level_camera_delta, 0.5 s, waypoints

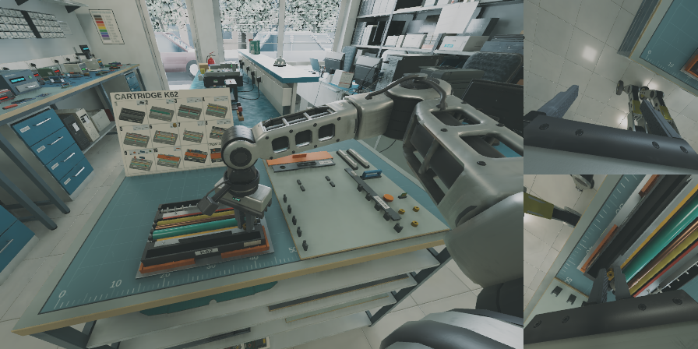R -39 363 282, 0 100 0, -90 0 44, 13. L -478 206 14, 0 100 0, 91 0 42, 110. Base. Head -25 37. Camera 426, 0 60 80, 100 0 0

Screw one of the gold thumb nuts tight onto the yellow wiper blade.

R501500501500619500496 L500500500 B500500500
